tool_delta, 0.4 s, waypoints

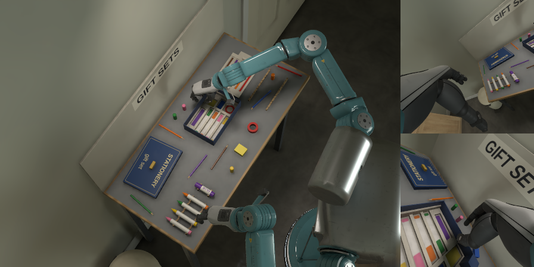R -109 1718 905, -10 100 1, -99 -10 13, 13, tips 16 27 124, 15 66 125, 6 44 74. L -35 1473 372, 0 100 0, 97 0 -23, 96, tips 15 12 123, 21 -106 124, 4 -106 125. Base. Camera 1799, -6 91 41, 100 7 0

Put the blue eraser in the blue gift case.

R454512506504495564505t500496501i499504501m500500501 L500500501 B500500500
